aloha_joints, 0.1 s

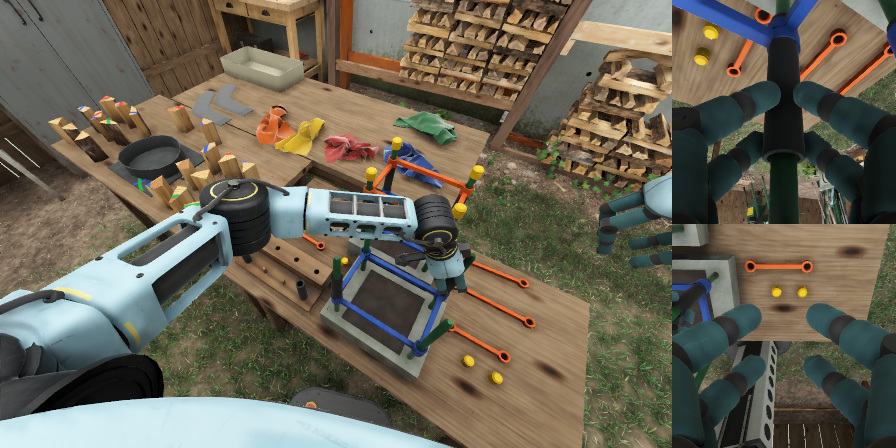R joints 96 78 -80 108 -84 105 -39, 423 -371 465, 0 0 -100, -34 -94 0, 25, tips 19 -21 131, 19 21 131, -19 21 131, -19 -20 131. L joints 71 0 -92 78 -109 59 89, 427 -183 267, 8 -43 -90, 99 16 1, 7, tips 18 13 129, 19 -10 128, -19 -17 130, -19 17 130. Torso joints 815. Base. Camera 127 12 797, 59 13 -80, 20 -98 0
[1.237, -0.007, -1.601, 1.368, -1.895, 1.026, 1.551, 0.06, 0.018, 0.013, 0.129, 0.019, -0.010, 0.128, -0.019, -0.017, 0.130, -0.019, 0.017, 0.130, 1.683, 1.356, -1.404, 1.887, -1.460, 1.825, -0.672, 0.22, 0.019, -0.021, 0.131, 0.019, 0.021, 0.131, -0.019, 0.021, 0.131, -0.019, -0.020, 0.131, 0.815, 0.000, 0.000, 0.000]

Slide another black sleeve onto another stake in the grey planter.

[1.237, -0.007, -1.601, 1.369, -1.895, 1.026, 1.551, 0.00, 0.018, 0.006, 0.127, 0.019, -0.001, 0.124, -0.019, 0.000, 0.123, -0.019, -0.001, 0.123, 1.684, 1.356, -1.404, 1.887, -1.460, 1.825, -0.672, 0.22, 0.019, -0.021, 0.130, 0.019, 0.020, 0.130, -0.019, 0.020, 0.131, -0.019, -0.020, 0.131, 0.815, 0.000, 0.000, 0.000]
